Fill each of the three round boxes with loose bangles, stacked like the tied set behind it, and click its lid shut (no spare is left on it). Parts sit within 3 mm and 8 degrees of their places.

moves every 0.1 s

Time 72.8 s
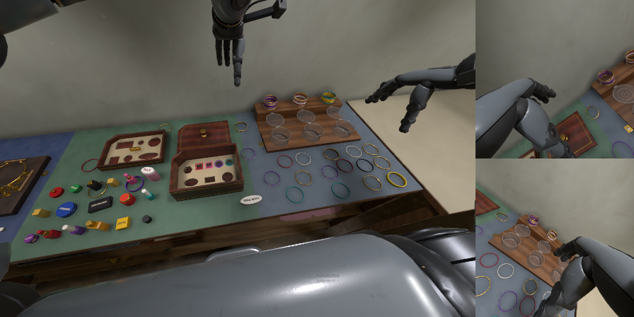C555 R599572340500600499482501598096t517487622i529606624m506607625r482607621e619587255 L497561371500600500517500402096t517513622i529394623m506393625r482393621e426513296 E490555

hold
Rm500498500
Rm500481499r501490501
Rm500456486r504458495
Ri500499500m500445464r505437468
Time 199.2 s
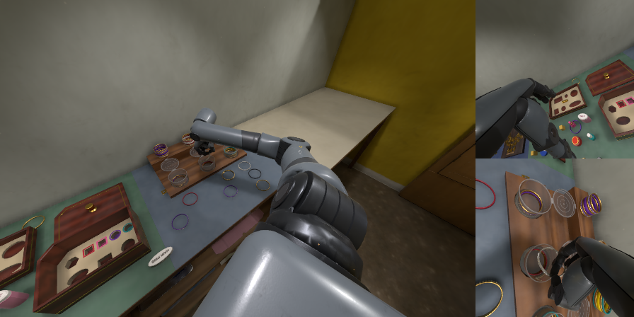C543 R463636405542588522410538520000t517538607i524551609m506545564r487542557e542584347 L362564247500600500581500442096t517513622i529394623m506393625r482393621e411526148 E446543

hold
R500508500498501501500
R501515501497501501500
R501518500497501501500
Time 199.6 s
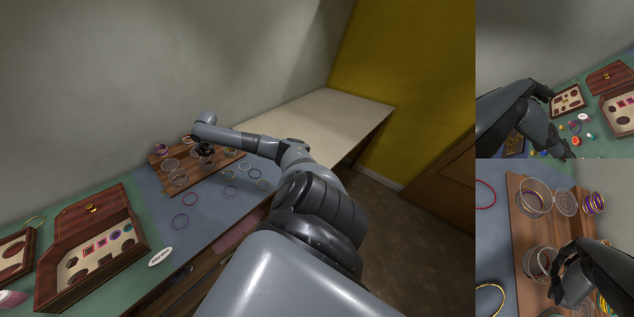C543 R463639405542589519410538519000t517538607i524551609m506545564r487542557e541586347 L362564247500600500581500442096t517513622i529394623m506393625r482393621e411526149 E446543

R501518500498501501500
R500516500
R500512500
R500509500
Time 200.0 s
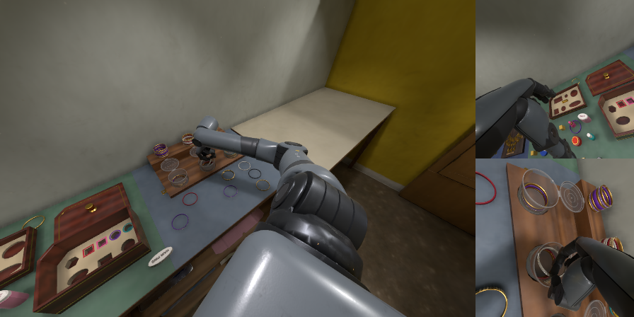C543 R463646405541589517410538519000t517538607i524551609m506545564r487542557e540588346 L362564247500600500581500442096t517513622i529394623m506393625r482393621e411526149 E446543

R500508500
hold
Rt501504499i500496498
Rt500501499i500499499
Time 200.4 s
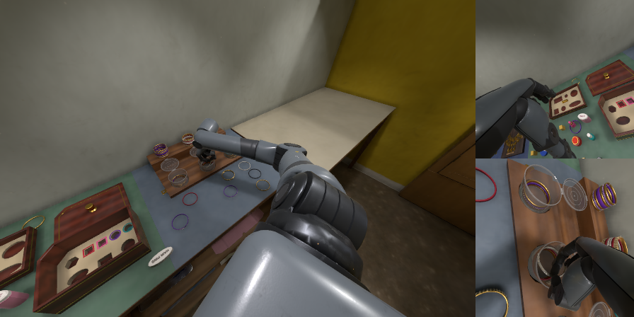C543 R463648405541589517410538519000t517538607i524551609m506545564r487542557e540589346 L362564247500600500581500442096t517513622i529394623m506393625r482393621e411526148 E446543

Rt500499500i500501500
Rt500498500
Rt500498500i500502500
Rt500497500i500503500
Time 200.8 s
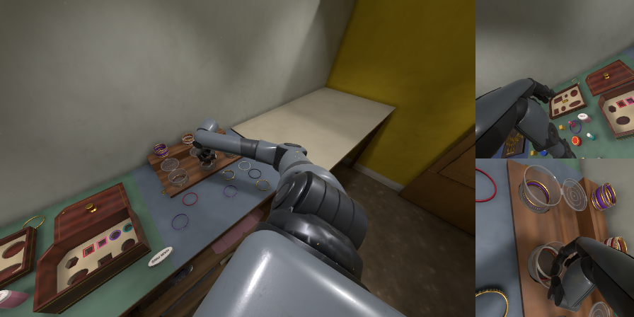C543 R463648405541589517410538519000t517536607i524553609m506545564r487542557e540589346 L362564247500600500581500442096t517513622i529394623m506393625r482393621e411526149 E446543

Rt500494500i501508500m500499504r500499504
Rt501496500m500500506r500498506
Rm500500506r500498506
Rm500500506r500499505
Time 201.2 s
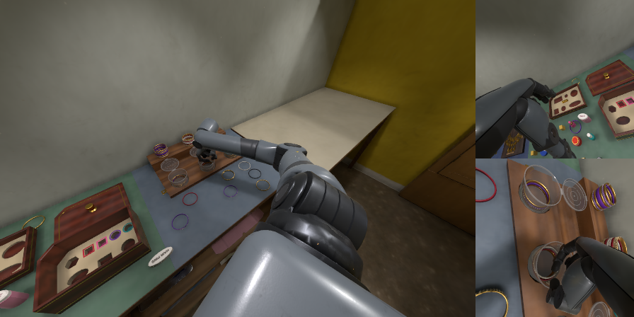C543 R463648405541589517410538519004t517531607i525560609m506545569r487540562e540589346 L362564247500600500581500442096t517513622i529394623m506393625r482393621e411526149 E446543

Rm500499505r500500504
R500498500m500499504
R500496500m500500502
R500495500
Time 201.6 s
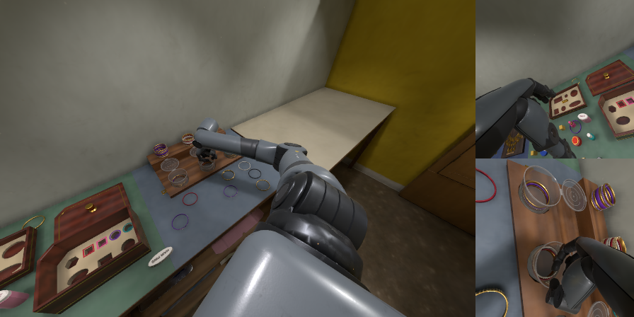C543 R463647405541589517410538519004t518531607i525561609m506544574r487540566e540589346 L362564247500600500581500442096t517513622i529394623m506393625r482393621e411526149 E446543

R500496499
hold
R501499500
hold
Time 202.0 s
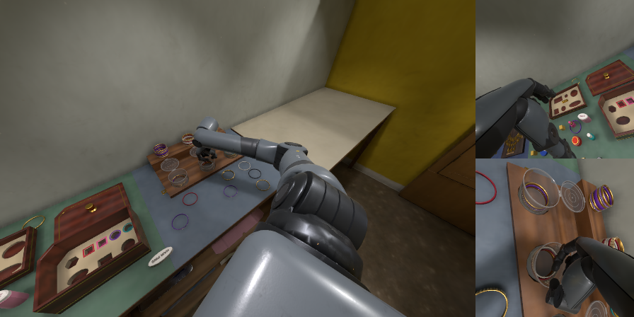C543 R463646405541589517410538519005t518531607i525561609m506544575r487540566e540588346 L362564247500600500581500442096t517513622i529394623m506393625r482393621e411526149 E446543

R500500500
hold
R500496500
R501491500
R509486500500500501500
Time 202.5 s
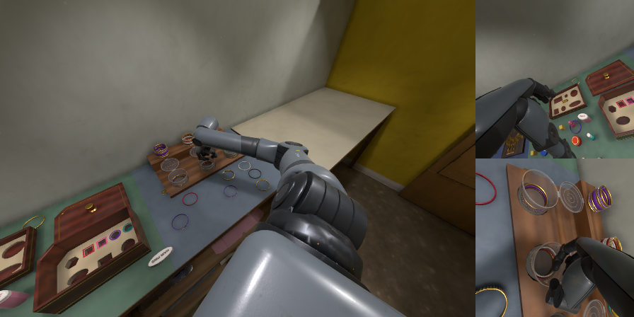C543 R464645405541589517409538519005t518531607i525561609m506544575r487540566e541587346 L362564247500600500581500442096t517513622i529394623m506393625r482393621e411526148 E446543

R521486501499500503500
R537493502497501507500
R548503503496501510500
R553509504495501512500
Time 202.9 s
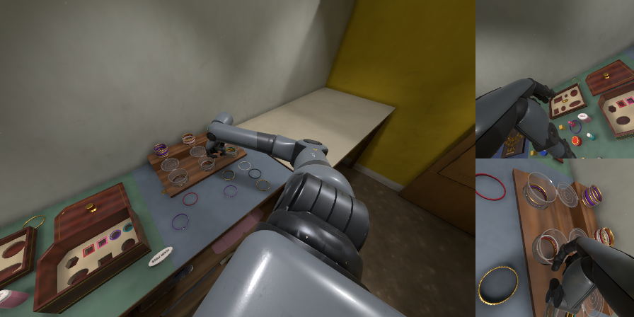C543 R478642406533594514406530519005t518531607i525561609m506544575r487540566e556584343 L362564247500600500581500442096t517513622i529394623m506393625r482393621e411526149 E446543

R553513504495502513500
R552516503495502513500
R551518503495501512500
R549517504495501511500
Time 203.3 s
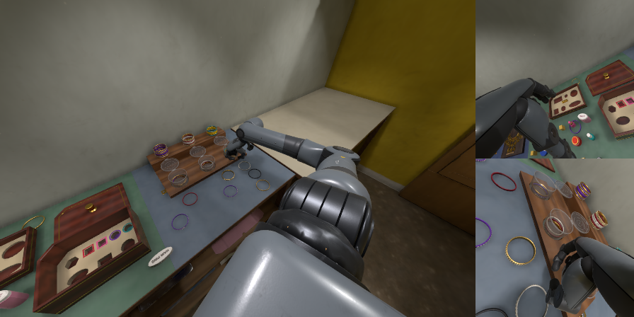C543 R500649407514599506403512520005t518531607i525561609m506544575r487540566e571584333 L362564247500600500581500442096t517513622i529394623m506393625r482393621e411526149 E446543

R545516504496501511500
R535514503497501509500
R525510501498501506500
R513505501
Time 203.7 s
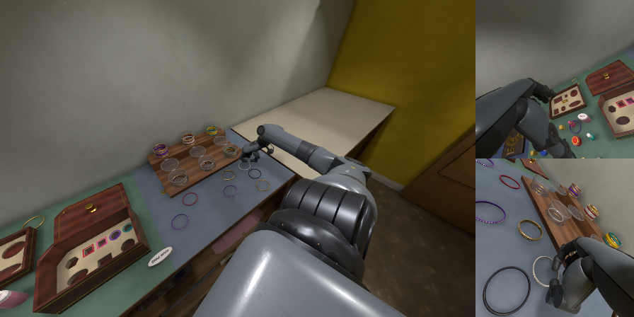C543 R515655408500600501402500521005t518531607i525561609m506544575r487540566e575588327 L362564247500600500581500442096t517513622i529394623m506393625r482393621e410526148 E446543

R504502500499500500500
hold
hold
R500502500
